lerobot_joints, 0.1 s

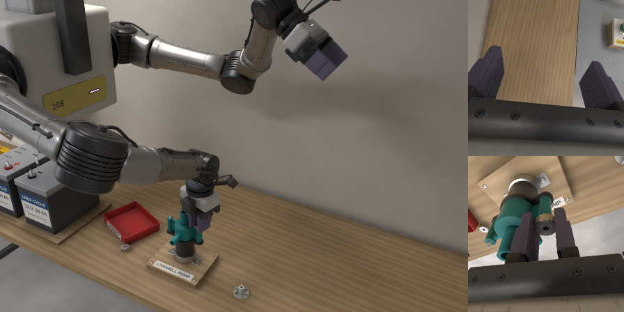R joints 85 11 -116 96 82 -64 -165, 451 12 157, 0 0 -100, 96 -28 0, 22. L joints 79 16 -41 86 27 -94 38, 699 130 593, 82 0 -57, 0 -100 0, 94. Torso joints 465. Base. Camera 865 -692 808, -37 80 -48, 89 44 5
{"right_j1.pos": 85.1, "right_j2.pos": 10.7, "right_j3.pos": -116.2, "right_j4.pos": 95.8, "right_j5.pos": 81.7, "right_j6.pos": -63.9, "right_j7.pos": -165.4, "right_grip.pos": 23, "left_j1.pos": 78.8, "left_j2.pos": 16.2, "left_j3.pos": -41.2, "left_j4.pos": 86.4, "left_j5.pos": 27.3, "left_j6.pos": -94.4, "left_j7.pos": 38.0, "left_grip.pos": 100, "t1.pos": 465.0, "forward.pos": 0.0, "left.pos": 0.0, "turn_left.pos": 0.0}

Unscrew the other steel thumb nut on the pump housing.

{"right_j1.pos": 85.2, "right_j2.pos": 10.8, "right_j3.pos": -116.2, "right_j4.pos": 96.0, "right_j5.pos": 81.7, "right_j6.pos": -63.8, "right_j7.pos": -166.2, "right_grip.pos": 34, "left_j1.pos": 78.8, "left_j2.pos": 16.2, "left_j3.pos": -41.2, "left_j4.pos": 86.4, "left_j5.pos": 27.3, "left_j6.pos": -94.4, "left_j7.pos": 38.0, "left_grip.pos": 100, "t1.pos": 464.9, "forward.pos": -0.1, "left.pos": 0.0, "turn_left.pos": 0.0}
